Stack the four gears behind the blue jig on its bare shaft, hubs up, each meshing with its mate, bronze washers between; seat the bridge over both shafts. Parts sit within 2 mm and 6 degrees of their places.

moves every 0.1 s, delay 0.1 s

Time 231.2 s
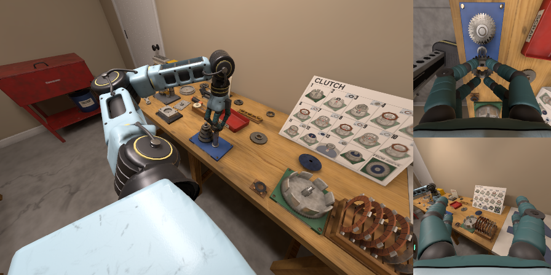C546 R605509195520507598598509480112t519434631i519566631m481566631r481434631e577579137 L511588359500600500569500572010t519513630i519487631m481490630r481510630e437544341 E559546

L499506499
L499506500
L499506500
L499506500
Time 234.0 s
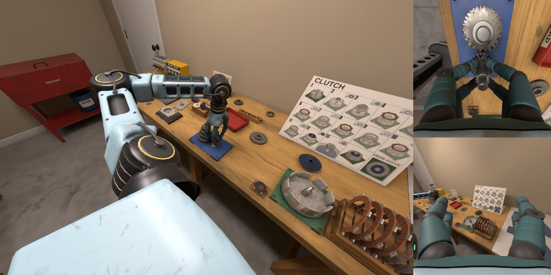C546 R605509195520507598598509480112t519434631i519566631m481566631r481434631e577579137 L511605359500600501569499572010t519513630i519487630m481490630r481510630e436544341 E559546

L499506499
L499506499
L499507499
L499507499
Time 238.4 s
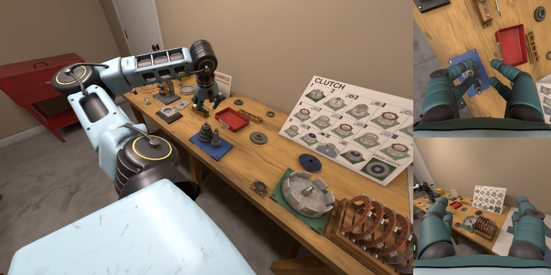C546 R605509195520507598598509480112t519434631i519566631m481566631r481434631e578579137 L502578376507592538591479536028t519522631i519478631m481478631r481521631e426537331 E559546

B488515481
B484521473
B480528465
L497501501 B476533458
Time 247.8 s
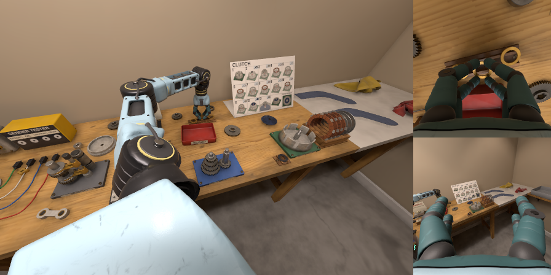C546 R605508195520507598598509480112t519434631i519566631m481566631r481434631e577579136 L493614408500600500600500503005t520510631i519489631m481489631r481513631e448553347 E559546

L507446474500512500500i500511495m500512495r500489495
L511449464500517500500t499492497i500513495m500514494r500488495
L513455458500520500500t499492496i500513494r500487494
L514463453499521500500
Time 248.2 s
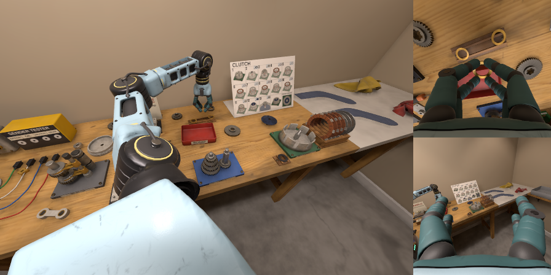C546 R605508195520507598598509480112t519434631i519566631m481566631r481434631e578579136 L496596401500600501600500491005t520510631i519489631m481489631r481513631e444549345 E559546

L516469450499522500500
L516475448499523500500
L517480447499523500500
L517485447498523500500
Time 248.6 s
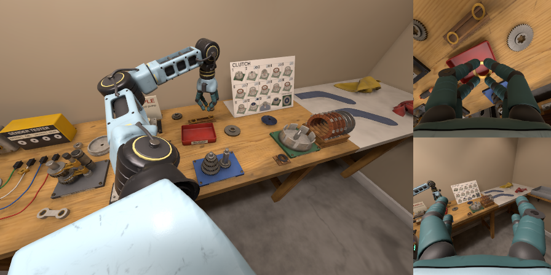C546 R605508195520507598598509480112t519434631i519566631m481566631r481434631e578579137 L502584385500600501594500466005t520510630i519489631m481489631r481513631e439546342 E559546

L517488447498523500500
L517491447498523500500
L517494447499523500500
L516498447499523500500
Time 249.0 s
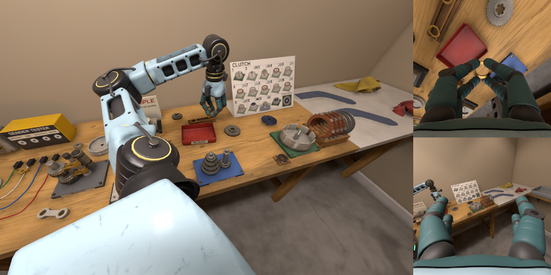C546 R605508195520507598598509480112t519434631i519566631m481566631r481434631e578579137 L508580367500600501581500442005t520510630i519489631m481489631r481513631e438545342 E559546

L516500448499523500500
L516504449498523500500
L516507452498523500500
L515511455499523500500
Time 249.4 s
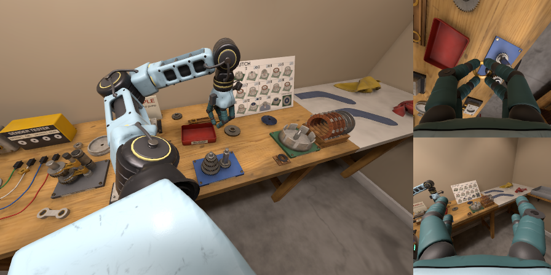C546 R605508195520507598598509480112t519434631i519566631m481566631r481434631e578579137 L513579350500600501563501422005t520510630i519489631m481489631r481513631e440546343 E559546

L513514459499523499500
L510517467499521499500
L507519476498517500500
L504520486499512500500
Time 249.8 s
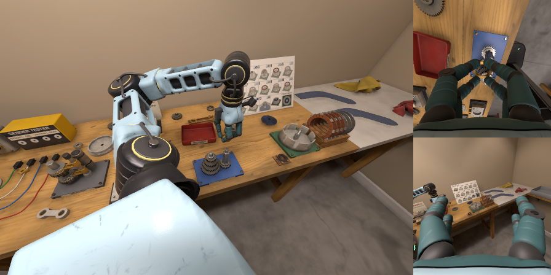C546 R605509195520507598598509480112t519434631i519566631m481566631r481434631e577579137 L518584336500600501540500408005t520510630i519489631m481489631r481513631e445548346 E559546

L501519493499507500500t498493497i500511495m500512494r500489495
L500517497t498494498i500509496m500510495r500491496
L499514499
L499509499
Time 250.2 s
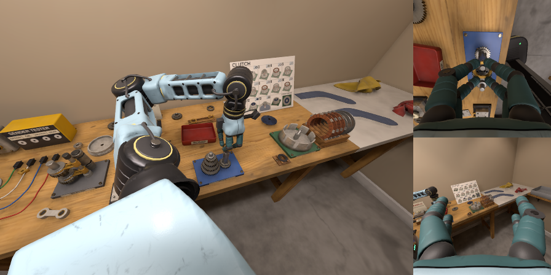C546 R605508195520507598598509480112t519434631i519566631m481566631r481434631e577579137 L519590332500600500529500404005t520510631i519489631m481489631r481513631e445549346 E559546

Lm500510496
L499501500
hold
L499500500
hold
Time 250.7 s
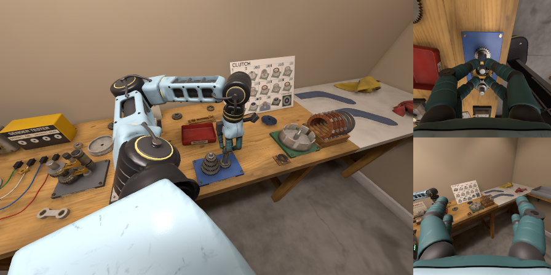C546 R605508195520507598598509480112t519434631i519566631m481566631r481434631e577579137 L519593332500600499529499404005t520510631i519489631m481489631r481513631e445549346 E559546

hold
L499501499
L498503499501501499500
L497505499
L497506500
L498506499
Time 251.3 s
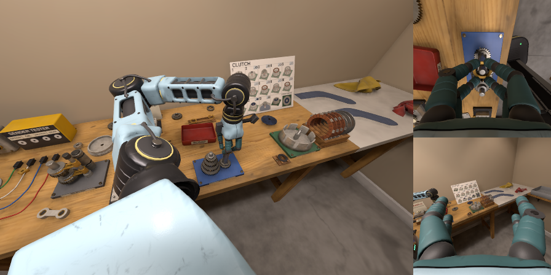C546 R605509195520507598598509480112t519434631i519566631m481566631r481434631e577579137 L519594332501600500529500404005t520510631i519489631m481489631r481513631e444549345 E559546

L499506500
L499506500
L499507500
L499507499
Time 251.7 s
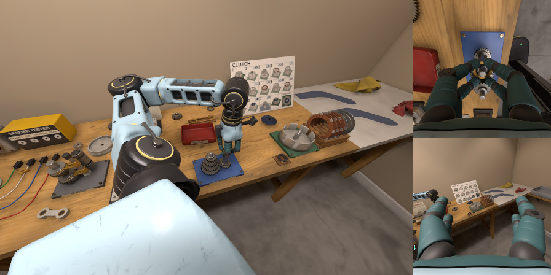C546 R605509195520507598598509480112t519434631i519566631m481566631r481434631e577579137 L519596332501600500529500404005t520510631i519489631m481489631r481513631e444549345 E559546

L499507499
L499506500500500501500
L499506500
L499506500
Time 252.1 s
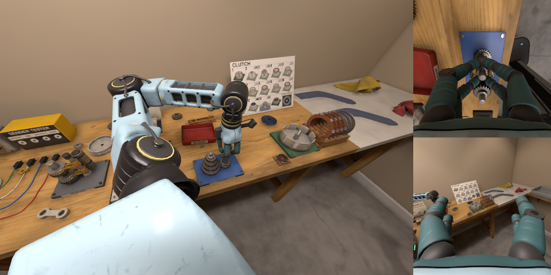C546 R605508195520507598598509480112t519434631i519566631m481566631r481434631e577579137 L519599332500600500529500404005t520510631i519489631m481489631r481513631e443549345 E559546

L499507500
L499507499
L499507499
L499507500
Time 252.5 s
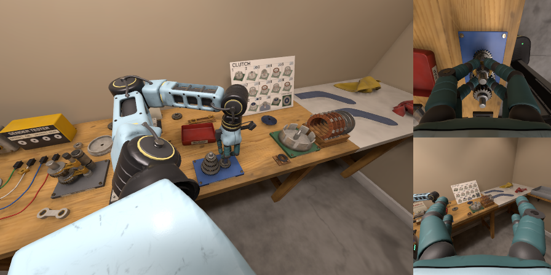C546 R605508195520507598598509480112t519434631i519566631m481566631r481434631e577579137 L519601332500600500529500404005t520510631i519489631m481489631r481513631e444549345 E559546

L499507500
L499506500499500500500
L499506500
L499506500
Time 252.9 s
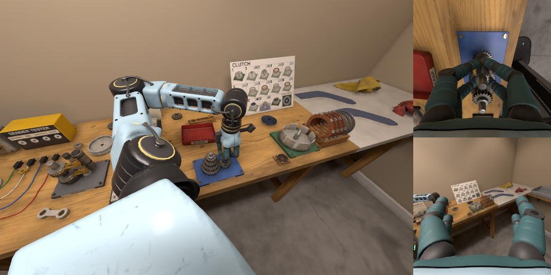C546 R605508195520507598598509480112t519434631i519566631m481566631r481434631e577579137 L519604332500600500529500404005t520510631i519489631m481489631r481513631e444549345 E559546

L499507500
L499507499
L499507499
L499506499
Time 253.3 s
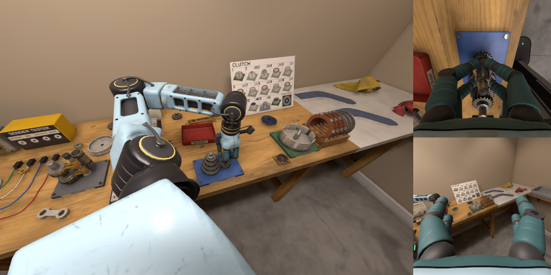C546 R605508195520507598598509480112t519434631i519566631m481566631r481434631e577579137 L519606332500600499529499404005t520510631i519489631m481489631r481513631e444550345 E559546

L499506500
L499506500
L499507500
L499507500
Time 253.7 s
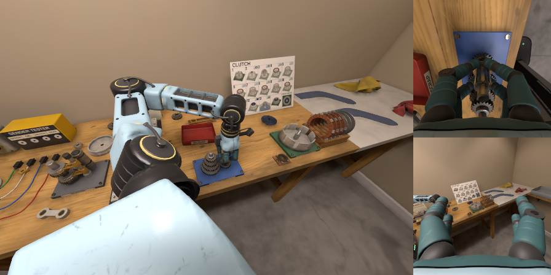C546 R605508195520507598598509480112t519434631i519566631m481566631r481434631e577579137 L519608332500600499529499404005t520510631i519489631m481489631r481513631e444550345 E559546

L499507499
L499506500
L499506500
L499505500
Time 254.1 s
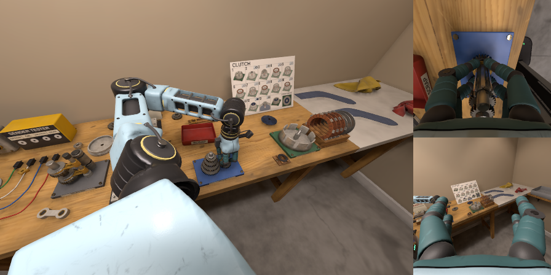C546 R605508195520507598598509480112t519434631i519566631m481566631r481434631e577579137 L519611332500600499529499404005t520510631i519489631m481489631r481513631e444550345 E559546

hold
hold
L499500500
hold
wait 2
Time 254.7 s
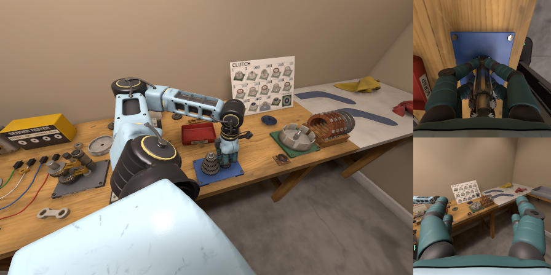C546 R605509195520507598598509480112t519434631i519566631m481566631r481434631e577579137 L519612332500600499529499404005t520510631i519489631m481489631r481513631e444550345 E559546

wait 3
L499499500t499496498i500508497m500509497r500492497
Lt499502499i500500498m500501498r500499498
L499498500t499510500i500492500m500492500r500507500
L499497500t499512500i500489500m500489500r500510500
L499491499t499511501i500489501m500489501
